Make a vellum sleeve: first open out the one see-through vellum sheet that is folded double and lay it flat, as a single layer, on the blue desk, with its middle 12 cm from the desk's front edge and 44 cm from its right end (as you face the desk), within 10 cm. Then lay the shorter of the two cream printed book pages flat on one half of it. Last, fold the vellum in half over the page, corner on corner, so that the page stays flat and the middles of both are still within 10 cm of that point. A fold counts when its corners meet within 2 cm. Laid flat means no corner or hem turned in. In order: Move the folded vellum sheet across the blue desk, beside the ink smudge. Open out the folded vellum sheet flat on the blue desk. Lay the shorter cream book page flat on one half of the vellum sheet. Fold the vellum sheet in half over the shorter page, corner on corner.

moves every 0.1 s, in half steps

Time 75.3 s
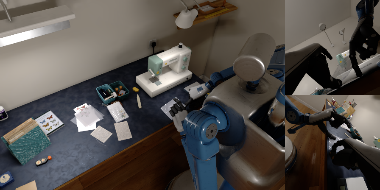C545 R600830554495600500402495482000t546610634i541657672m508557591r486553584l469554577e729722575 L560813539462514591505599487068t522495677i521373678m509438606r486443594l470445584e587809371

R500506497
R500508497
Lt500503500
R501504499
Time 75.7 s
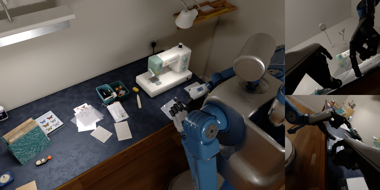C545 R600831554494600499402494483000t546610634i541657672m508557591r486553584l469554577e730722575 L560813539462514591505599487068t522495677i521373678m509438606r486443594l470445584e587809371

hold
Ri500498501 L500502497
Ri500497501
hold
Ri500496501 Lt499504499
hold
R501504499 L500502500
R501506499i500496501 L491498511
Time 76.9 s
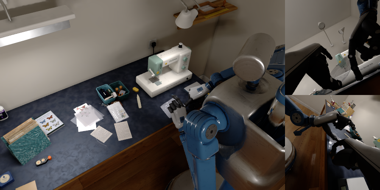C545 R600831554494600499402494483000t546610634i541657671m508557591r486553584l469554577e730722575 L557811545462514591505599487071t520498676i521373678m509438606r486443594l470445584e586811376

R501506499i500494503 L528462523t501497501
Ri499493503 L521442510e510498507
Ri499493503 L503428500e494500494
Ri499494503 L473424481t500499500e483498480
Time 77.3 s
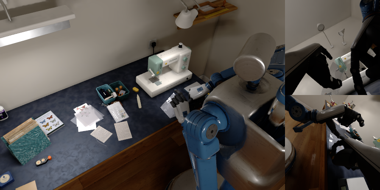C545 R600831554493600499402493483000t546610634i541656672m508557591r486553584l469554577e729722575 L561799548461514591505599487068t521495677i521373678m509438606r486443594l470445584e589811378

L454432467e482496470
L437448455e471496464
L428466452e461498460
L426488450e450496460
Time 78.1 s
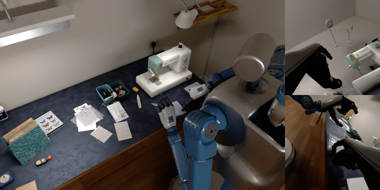C545 R600831554493600499402493483000t546610634i541656672m508557591r486553584l469554577e730722574 L534795530463514592505599487068t521494677i521373678m509438606r486443594l470445584e572808362

L452564468e459494484
L466568477e470498493
R501506499 L480564486e482502501
L492556491e490504507
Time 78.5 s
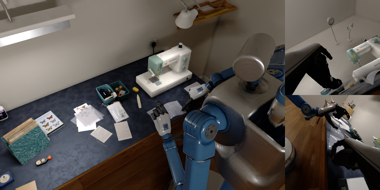C545 R599831554493600499402493483000t546610634i541656672m508557591r486553584l469554577e730722574 L528808527462513592505599488068t521494677i521373678m509438606r486443594l470445584e564808359

R503508500 L497544497e496504510
L499526499e500502508
R504506499i500494503 Le501502504
hold
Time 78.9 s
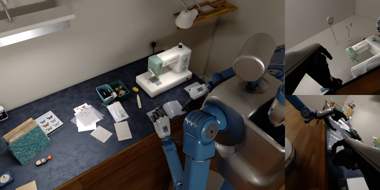C545 R600831554493600499402493482000t546610634i541656672m508557591r486553584l469554577e730722574 L528813526462513591505599488066t522493677i521373678m509438606r486443594l470445584e563808360

hold
hold
L500502497t500503500
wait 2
Ri499494502 Lt499504499
hold
L500502497t499505499
hold
Ri500495501 Lt499506499
Lt499507499
hold
Lt499508499
R501506499i499494503 Lt499509499
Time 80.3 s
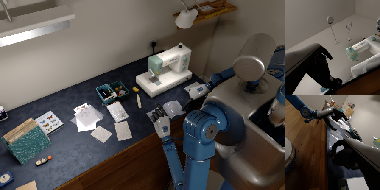C545 R600831554493600499402493483000t546610634i541657672m508557591r486553584l469554577e730722574 L528813526462514591506599487065t521492677i521373678m509438606r486443594l470445584e564808360

L492504491
L483504486t499509499
Ri500494502 L476504481t499509499
L475504483t498509499
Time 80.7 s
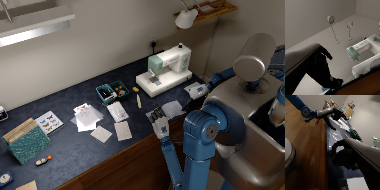C545 R600831554493600499402493483000t546610634i541656672m508557591r486553584l469554577e730722574 L525813524462514591506599487067t523493677i521373678m509438606r486443594l470445584e562807359

L475504483t497509499
L475504483
L482504487
hold
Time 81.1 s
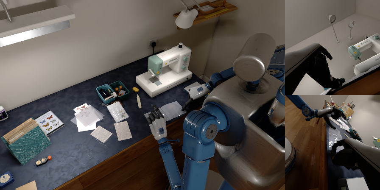C545 R599831554493600499402493483000t546610634i541655672m508557591r486553584l469554577e730722574 L521813522462514591506599487068t523494677i521373678m509438606r486443594l470445584e560806356

Lt496508498
Ri499495502
Lt495508498
Lt495509499
R503502500 L499500496t495510499
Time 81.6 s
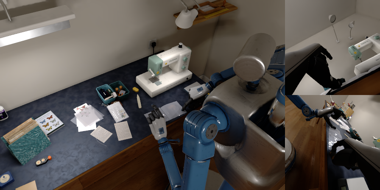C545 R600831554493600499402493483000t546610634i541656672m508557591r486553584l469554577e730722574 L521812522462514591506599487066t523493676i521373678m509438606r486443594l470445584e560806356

R501482499 L497482497
R493464498 L503462506
R465460501i500499500 L519458529t498502499
R436470503i501504498 L539470551t502494501
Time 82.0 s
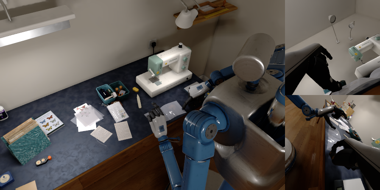C545 R597826555495600500402495483000t546610634i540651674m508557591r486553584l469554577e729721575 L522807524462514591506599487075t518502675i521373678m509438606r486443594l470445584e561807357

R412486505500500497500i501505498 L551486573t503493501
R401492507 L551496578t503494501
R397494506e400524541 L546500570
R401494504e403520536 L538506553
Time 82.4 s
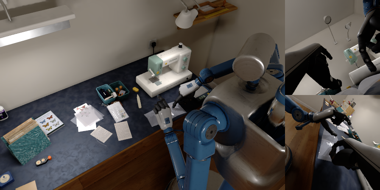C545 R579824556497600499402497482000t546610634i541656672m508557591r486553584l469554577e711726584 L532806539461514591505599487068t521495676i521373678m509438606r486443594l470445584e569812371

R417496503503500500500 L524516530
R438504502 L513528513
R462516501 L504534501
R482528498 L501532499
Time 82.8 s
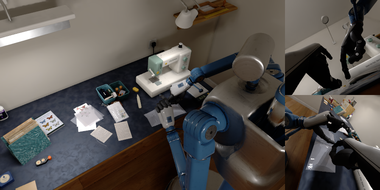C545 R565825557498600500402498482000t546611634i541656672m508557591r486553584l469554577e698729588 L535811544461514591505599488068t521495677i521373678m509438606r486443594l470445584e570813376

R496534499 L500520497
R501532499
R501520499
hold
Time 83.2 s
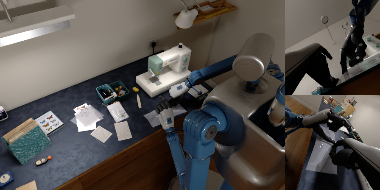C545 R564830557496600500402496482000t546610634i541656672m508557591r486553584l469554577e697732587 L535813544462514591505599487065t521492677i521373678m509438606r486443594l470445584e569813376

Lt501504500
hold
Ri499499501
L499502499t501505499
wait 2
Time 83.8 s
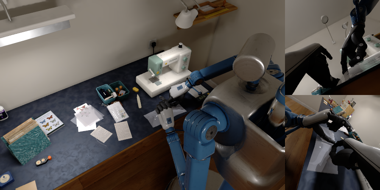C545 R564830557495600499402495482000t546610634i541657672m508557591r486553584l469554577e697732587 L535813544462514591505599487065t521492677i521373678m509438606r486443594l470445584e569813376

Lt501506499
R500502497 L500504497
Ri500498500 Lt501507499
hold
Lt500509499
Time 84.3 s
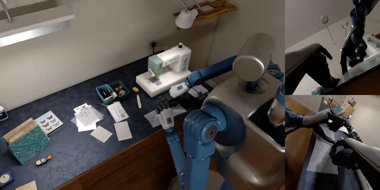C545 R564830557495600499402495482000t546610634i541656672m508557591r486553584l469554577e697732587 L535813544462514591505599487064t522491676i521373678m509438606r486443594l470445584e569813376

L500504497t500509500
R503502497i499498501 Lt500510500
Lt500510499
hold
R507502502i500497502 L506504500501498499500
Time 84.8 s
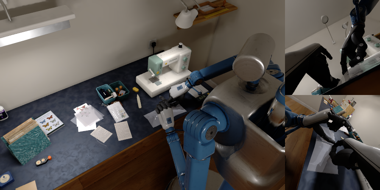C545 R564830557495600500402495482000t546610634i541657672m508557591r486553584l469554577e697732587 L535813544462514591505599487066t522493677i521373678m509438606r486443594l470445584e569813376

R518502510500494497500 L520504503500492500500t500509499
R527504519500488497500i500496502 L534504506500488500500
R532504522501486496500 L541504508500486500500t502509499
R525502517501490496500 L534504506501488499500
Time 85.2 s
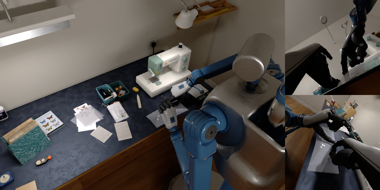C545 R568831560495600499403495476000t546610634i541659672m508557591r486553584l469554577e700728587 L540813545456514589506599487068t519495677i521373678m509438606r486443594l470445584e579813379

R515502510 L520504503t503508499
Ri499495502
Ri499495502 Lt504508499
Ri499494502
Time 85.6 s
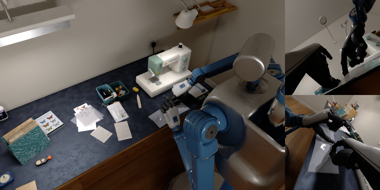C545 R570830561495600499403495474000t546610634i541657672m508557591r486553584l469554577e700727587 L542813546453514587507599487068t520495677i521373678m509438606r486443594l470445584e583813380

Lt504508499
R504504499
hold
Ri499494502
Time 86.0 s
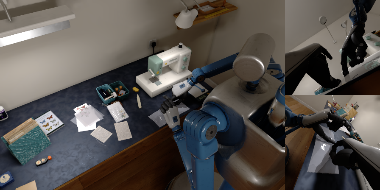C545 R570830561495600499403495474000t546610634i541657672m508557591r486553584l469554577e701727587 L542813546453514587507599487068t521494677i521373678m509438606r486443594l470445584e583813380

hold
hold
hold
hold
hold
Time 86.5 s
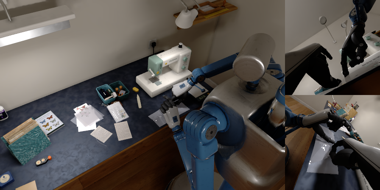C545 R570830561495600499403495474000t546610634i541656672m508557591r486553584l469554577e701727587 L542813546453514587507599487068t521494677i521373678m509438606r486443594l470445584e583813380

L497480494
R503500497 L490458490t503508498
R504480499 L472438480t501504499
R500456497i499495501 L451438467500500500500t498495500
